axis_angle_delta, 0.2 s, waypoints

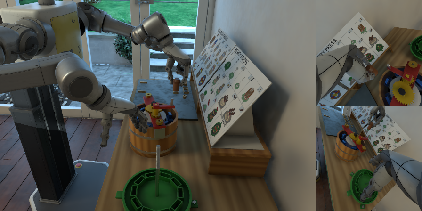R 461 -409 1056, 0 0 -100, 68 73 0, 104, tips 9 -10 133, 25 112 135, 6 113 135, -11 113 131. L 599 -90 1091, -4 -1 -100, -98 20 4, 10, tips 16 -32 134, 17 -67 135, 7 -48 68, -11 -47 60. Base. Camera 637 -931 1463, -11 86 -50, 99 14 2

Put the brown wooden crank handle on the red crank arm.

right position: 0.0 0.0 0.0; rotation: 0.82 -0.56 -0.11 0.3; thumb: 0.0 0.0 0.0; index: 0.0 0.0 0.0; middle: 0.0 0.0 0.0; ring: 0.0 0.0 0.0
left position: -0.6 -4.0 2.3; rotation: 0.14 -0.60 0.79 3.5; gripper: 0.0; thumb: 0.1 -1.9 -0.6; index: 0.3 1.7 -0.5; middle: 0.0 0.1 0.1; ring: 0.0 0.1 0.0
base: 0.0 -0.1 0.0
